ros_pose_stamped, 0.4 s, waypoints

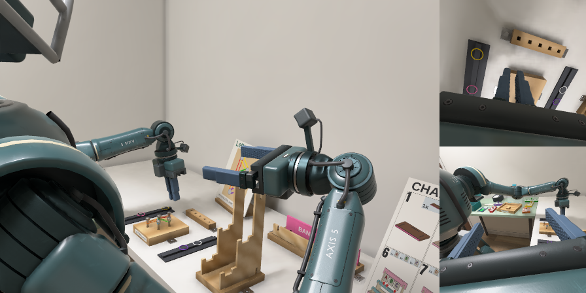R 391 -98 340, -32 95 -7, 94 32 9, 110. L 557 370 80, 13 -13 -98, 7 -99 14, 11. Base. Camera -9 -586 530, 59 77 -25, 80 -60 3
right_pose: {position: {x: 0.3913, y: -0.0982, z: 0.3399}, orientation: {x: -0.399, y: -0.613, z: -0.424, w: 0.534}}
right_gripper: {position: 0.1100}
left_pose: {position: {x: 0.5570, y: 0.3702, z: 0.0802}, orientation: {x: 0.995, y: 0.038, z: 0.065, w: 0.066}}
left_gripper: {position: 0.0106}
base: {forward: 0.0000, left: 0.0000, turn_left: 0.000}

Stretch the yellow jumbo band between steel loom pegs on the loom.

right_pose: {position: {x: 0.3912, y: -0.0979, z: 0.3399}, orientation: {x: -0.399, y: -0.613, z: -0.424, w: 0.534}}
left_pose: {position: {x: 0.5372, y: 0.4484, z: 0.0716}, orientation: {x: 0.976, y: 0.038, z: 0.214, w: -0.006}}
left_gripper: {position: 0.0089}
